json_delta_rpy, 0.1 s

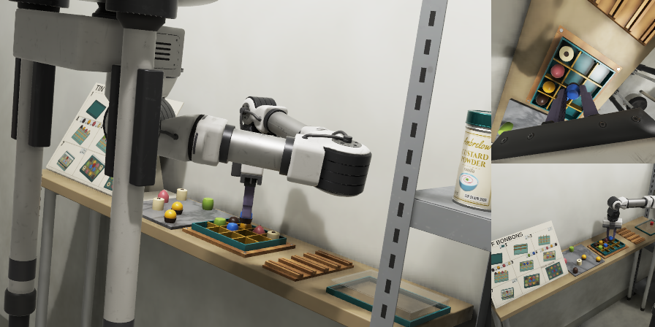R 591 48 73, 0 0 -100, -72 -70 0, 26. Camera -502 -987 440, 71 69 -17, 71 -70 12

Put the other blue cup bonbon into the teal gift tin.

{"arm": {"position": {"x": 0.5, "y": 0.2, "z": -3.7}, "grip": 0.20}}
